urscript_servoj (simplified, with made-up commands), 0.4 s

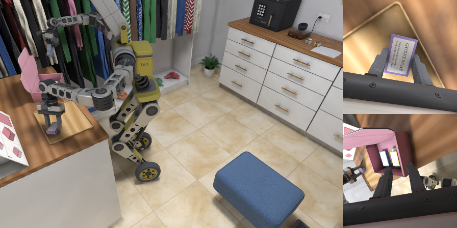R joints 112 61 -105 95 -52 62 33, 500 -201 1008, 22 63 -75, -2 -76 -64, 30. L joints 92 67 -93 105 -104 94 107, 444 379 883, 9 26 -96, 94 -35 -1, 44. Torso joints 328. Base. Camera 140 1350 1676, -23 -74 -63, -96 26 4
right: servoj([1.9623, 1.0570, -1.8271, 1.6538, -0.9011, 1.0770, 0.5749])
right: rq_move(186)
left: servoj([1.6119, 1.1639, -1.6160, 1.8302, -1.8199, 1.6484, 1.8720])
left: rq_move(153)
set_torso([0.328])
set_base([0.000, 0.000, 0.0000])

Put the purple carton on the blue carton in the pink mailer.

right: servoj([1.9616, 1.0570, -1.8271, 1.6525, -0.9004, 1.0773, 0.5736])
left: servoj([1.7173, 1.0820, -1.5253, 1.8345, -1.7284, 1.7989, 1.8038])
left: rq_move(175)
